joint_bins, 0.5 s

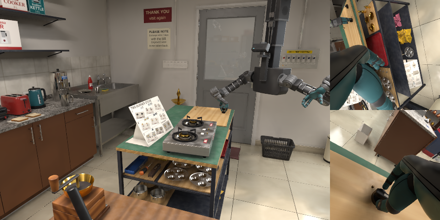R joints 46 27 -42 85 85 -102 -79, 495 -122 898, 0 -1 -100, -55 84 0, 14, tips 15 26 125, 15 68 125, 6 43 74, -10 40 66. L joints 143 122 -105 103 -80 95 56, 346 642 1105, 71 29 -64, -3 92 38, 96, tips 15 12 123, 21 -106 124, 4 -106 125, -13 -107 122. Torso joints 338. Base. Camera 2078 1531 1496, -46 -85 -26, -88 48 0

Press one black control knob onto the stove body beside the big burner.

128 128 128 128 128 128 128 0 128 133 128 129 124 128 128 128 128 128 128 128 128 128 128 128 128 128 128 255 128 128 128 128 128 128 128 128 128 128 128 128 128 128 128 128
